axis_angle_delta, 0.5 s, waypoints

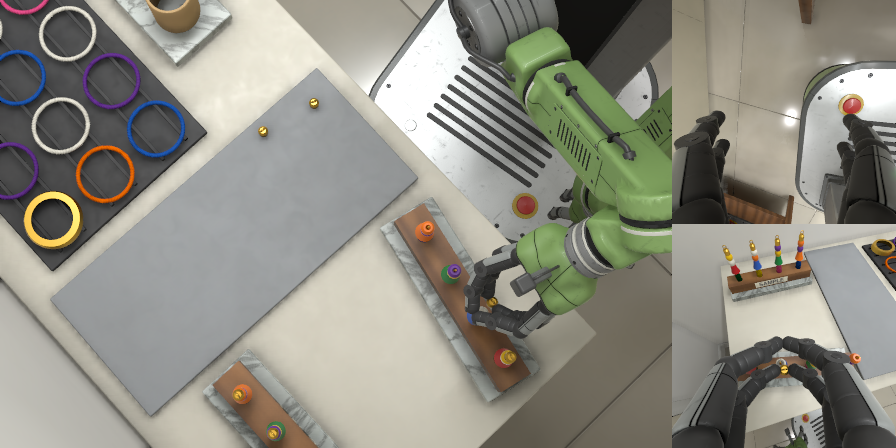R 425 124 944, 58 -28 -76, -43 -90 0, 0, tips 18 -7 146, 18 6 146, -18 12 147, -18 -12 147. L 139 240 392, -2 20 -98, 0 -98 -20, 126, tips 18 74 147, 18 -74 147, -18 -74 147, -18 74 147. Base. Camera 589 38 2146, -11 -9 -99, -59 81 0

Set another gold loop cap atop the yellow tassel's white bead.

right position: -0.1 0.5 -1.1; rotation: 0.86 0.03 0.52 0.4; thumb: 0.0 0.2 -0.1; index: 0.0 -0.3 -0.2; middle: 0.0 -0.7 -0.2; ring: 0.0 0.6 -0.2
left position: 0.0 0.0 0.0; rotation: 0.97 0.08 0.21 0.1
base: 0.0 0.0 0.0
